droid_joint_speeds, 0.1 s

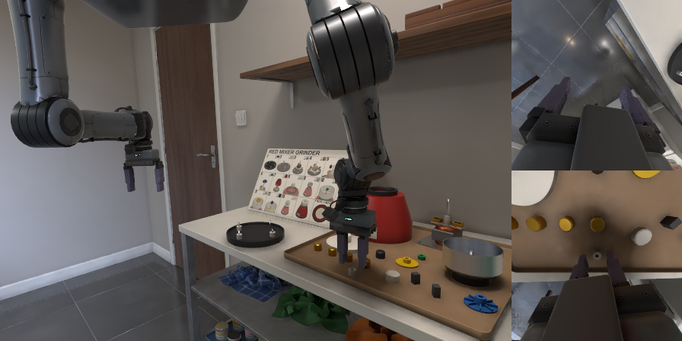R joints -39 4 20 97 -30 -57 49, 130 -363 42, 0 0 -100, -59 -81 0, 36. L joints -8 2 -6 104 14 -96 -16, 381 234 189, 0 0 -100, -15 -99 0, 94. Torso joints 711. Base. Camera -559 -178 365, 99 5 -14, 5 -100 -5

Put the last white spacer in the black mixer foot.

[0.10, 0.06, -0.10, -0.25, 0.16, 0.14, -0.09, 0.66, 0.00, 0.00, 0.00, 0.00, 0.00, 0.00, 0.00, 0.00, 0.000, 0.000, 0.000, 0.00]
